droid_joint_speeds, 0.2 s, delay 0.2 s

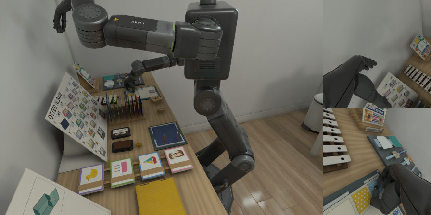R joints 18 37 -39 99 4 -81 77, 453 -291 804, 0 0 -100, 79 -61 0, 7, tips 18 31 106, 18 62 108, 6 43 69, -10 41 61, -22 41 55. L joints 99 11 -66 75 60 -95 55, 562 -6 1268, 1 -5 -100, -100 6 -1, 96, tips 15 12 123, 21 -106 124, 4 -106 125, -13 -107 122, -28 -104 102. Torso joints 384. Base. Camera 41 830 1419, 15 -83 -54, -99 -15 -5

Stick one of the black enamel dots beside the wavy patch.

[0.01, 0.02, 0.03, 0.15, 0.03, -0.15, -0.02, 0.91, 0.000, 0.000, 0.000, 0.000, 0.000, 0.000, 0.000, 0.000, 0.000, 0.000, 0.000, 0.000, 0.000, 0.000, 0.000, 0.00, 0.00, 0.00, 0.00, 0.00, 0.00, 0.00, 0.00, 0.000, 0.000, 0.000, 0.000, 0.000, 0.000, 0.000, 0.000, 0.000, 0.000, 0.000, 0.000, 0.000, 0.000, 0.000, 0.000, 0.000, 0.000, 0.00]
